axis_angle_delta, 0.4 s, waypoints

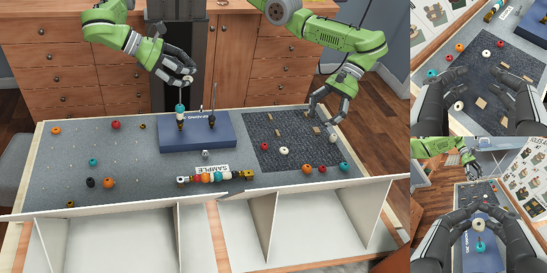R 521 -26 255, 16 87 -47, 98 -18 -1, 0, tips 18 -7 146, 18 6 146, -18 19 147, -18 -20 146. L 581 375 108, 36 -54 -76, -83 -56 1, 35, tips 18 26 147, 18 -25 146, -18 -25 146, -18 25 146. Base. Camera 1249 -132 757, -69 16 -71, 16 99 6

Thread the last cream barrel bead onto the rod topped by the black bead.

right position: 0.0 0.1 0.0; rotation: 0.71 0.52 0.47 0.1; thumb: 0.0 0.2 -0.1; index: 0.0 -0.3 -0.2; middle: 0.0 -0.5 -0.2; ring: 0.0 0.6 -0.2
left position: 1.7 6.4 -2.9; rotation: 0.58 0.37 0.72 8.0; gripper: 3.5; thumb: 0.0 0.1 -0.1; index: 0.0 0.0 0.0; middle: 0.0 0.0 0.0; ring: 0.0 0.1 0.0
base: 0.0 0.0 0.0
